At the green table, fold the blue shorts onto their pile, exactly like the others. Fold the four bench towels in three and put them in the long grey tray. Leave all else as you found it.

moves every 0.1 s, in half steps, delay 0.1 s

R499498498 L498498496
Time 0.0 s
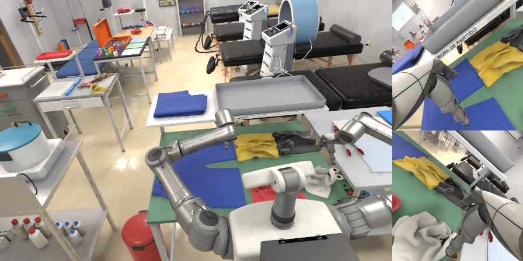C534 R638715488500600500496500600104t509490633i525612635m507613635r489613631e698670399 L520702516500600500504500400104t509510633i525388635m507387635r489387631e441680459

L492488492
L483474486502500499500
L469456474504500500500
L458440464504500500500
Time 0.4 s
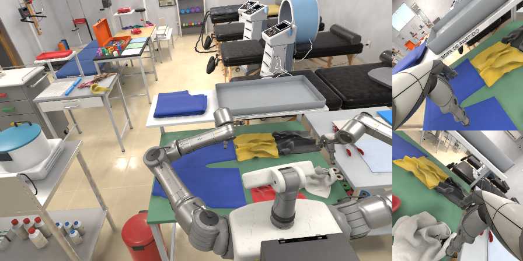C534 R638715489500600500496500600104t509490633i525612635m507613635r489613631e698671399 L517697513500600501504501400104t509510633i525388635m507387635r489387631e438677457

L451428463504500500500e458446464
L450426467e457432458
L450424476503500501500e465442461
L450422485504500500500
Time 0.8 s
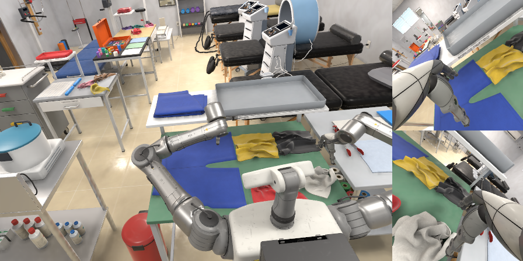C534 R638715488500600500496500600104t509490633i525612635m507613635r489613631e698670399 L507682507500600504504504400104t509510633i525388635m507387635r489387631e429665449

L450422492504500500500
L449422494504500500500
L450420496
L451416498504500500500
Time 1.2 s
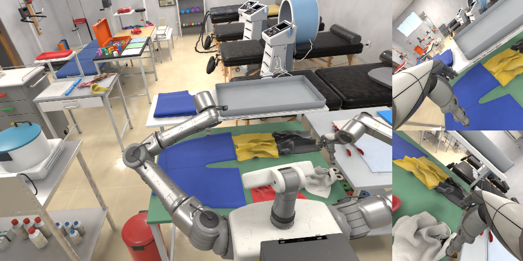C534 R638715488500600500496500600104t509490633i525612635m507613635r489613631e698671399 L496665506500600507504507400104t509510633i525388635m506387635r489387631e425658443

L452416500
L450418500504500500500
L450422500
L450424500504498500500e494460472
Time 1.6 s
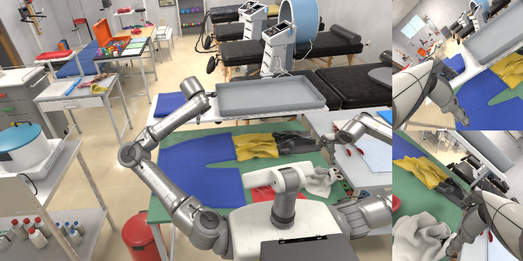C534 R638715488500600500496500600104t509490633i525612635m507613635r489613631e698671399 L486648507500600510503510401104t509510633i525388635m507387635r489387631e424652439

L449426503504498500500e493452466
L447430504505500502500
L445436514507500501500
L444440527506500499500
